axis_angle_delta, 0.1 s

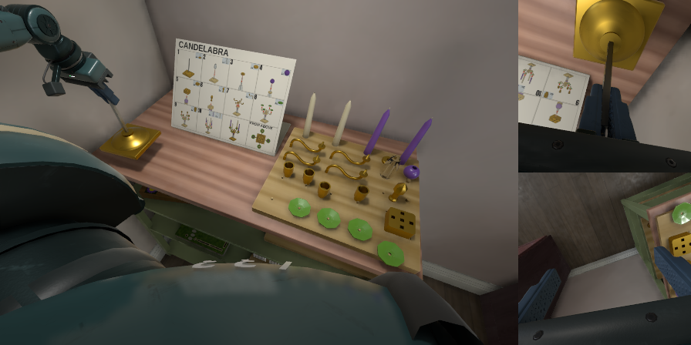R 395 -333 297, 0 0 -100, 0 100 0, 110. L 367 668 206, 33 8 -94, -23 97 0, 8. Base. Head 31 50. Camera 97 42 549, 56 33 -76, 51 -86 0

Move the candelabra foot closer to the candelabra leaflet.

right position: -0.1 -0.2 -0.1; rotation: 0.91 -0.42 0.05 0.2
left position: 1.0 -5.4 2.1; rotation: 0.12 -0.21 -0.97 2.1; gripper: 0.0
base: 0.0 0.0 0.0
